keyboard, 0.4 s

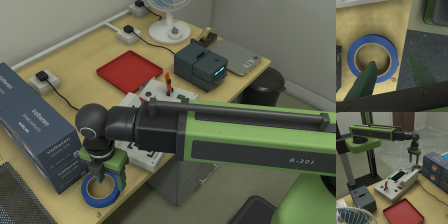R -159 714 395, 0 100 0, 93 0 -36, 56. Camera 1540, 0 74 68, 100 0 0

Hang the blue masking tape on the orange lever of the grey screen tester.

> f14 w1
